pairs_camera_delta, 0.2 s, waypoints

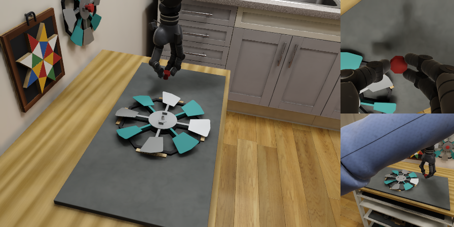R -16 -154 1033, -7 78 62, 72 -39 57, 21, tips 0 -22 176, 15 22 178, -15 21 178. Base. Camera 609, 7 -79 -61

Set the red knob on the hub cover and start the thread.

position x=+0 y=+9 z=-17 rotation rx=+0.4 ry=-6.4 rz=-5.6 grip=-15 thumb thumb_x=+0 thumb_y=+12 thumb_z=-4 index index_x=+0 index_y=-10 index_z=-3 middle middle_x=+0 middle_y=-10 middle_z=-3 | base forward=+0 left=+0 turn_left=+0.0
